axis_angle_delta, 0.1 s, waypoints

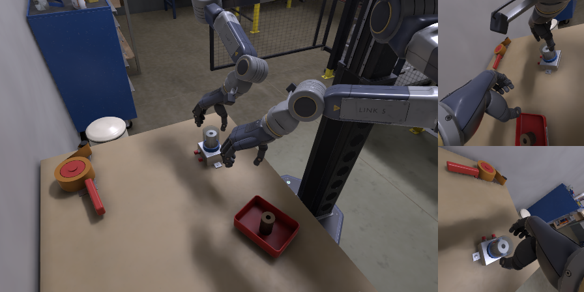R 439 -13 924, 0 0 -100, 78 -63 0, 65, tips 15 7 124, 21 87 126, 4 86 125, -13 86 121, -28 89 109. L 420 209 974, 0 -1 -100, -83 56 -1, 47, tips 15 -16 124, 21 -78 125, 4 -78 125, -12 -79 122, -28 -81 109. Base. Camera 648 656 1471, -25 -70 -67, -94 33 1

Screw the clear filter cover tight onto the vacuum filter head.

right position: 0.0 -0.1 2.8; rotation: -0.01 0.01 1.00 9.5; gripper: 6.6; thumb: 0.0 0.0 0.0; index: 0.1 0.0 0.0; middle: 0.0 0.0 0.0; ring: 0.0 0.0 0.0; little: 0.0 0.0 0.0
left position: 0.0 0.0 0.0; gripper: 4.7; thumb: 0.0 0.0 0.0; index: 0.0 -0.1 0.0; middle: -0.1 0.0 0.0; ring: 0.0 0.1 0.0; little: 0.0 0.0 0.0
base: 0.0 0.0 0.0
